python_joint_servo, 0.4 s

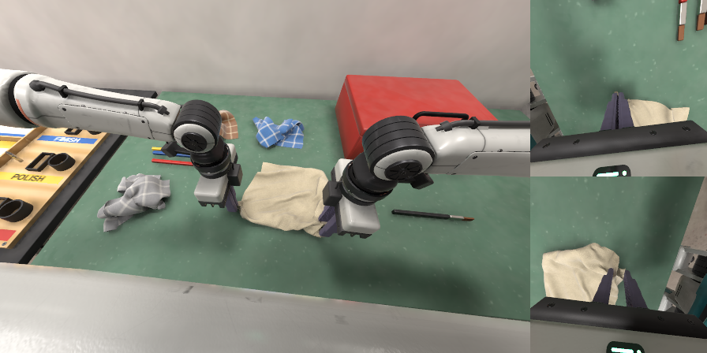R joints 89 41 -95 131 85 -83 1, 317 -117 845, 1 6 -100, -100 1 0, 25. L joints 95 38 -105 122 87 -74 -7, 355 115 824, 0 -6 -100, 100 -2 0, 2. Torso joints 308. Base. Head 6 54. Camera 142 7 1267, 58 6 -81, 10 -99 0
right.servo_j([1.551, 0.724, -1.664, 2.290, 1.484, -1.441, 0.013])
right.gripper.move(0.025)
left.servo_j([1.654, 0.669, -1.840, 2.136, 1.519, -1.297, -0.127])
left.gripper.move(0.002)
torso.move(0.308)
base.move(0.000, 0.000, 0.000)
head.move(0.101, 0.949)

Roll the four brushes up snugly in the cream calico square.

right.servo_j([1.519, 0.692, -1.687, 2.280, 1.435, -1.423, 0.039])
left.servo_j([1.654, 0.670, -1.840, 2.136, 1.520, -1.297, -0.128])
left.gripper.move(0.000)
